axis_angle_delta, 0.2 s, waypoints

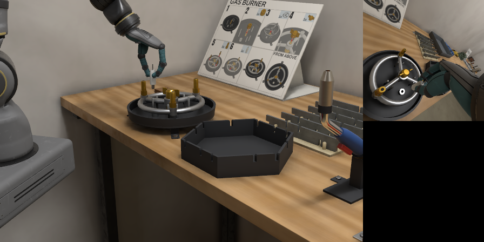R 395 -202 988, 1 0 -100, 7 -100 0, 7, tips 13 28 104, 18 49 105, 4 46 105. Base. Camera -659 -649 1255, 89 32 -33, 33 -94 -2

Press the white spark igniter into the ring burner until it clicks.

position: 0.0 0.0 -3.5; rotation: -0.02 0.06 1.00 2.6; gripper: 0.0; thumb: 0.0 0.7 -0.2; index: -0.1 -0.6 -0.2; middle: 0.0 -0.2 0.0
base: 0.0 0.0 0.0
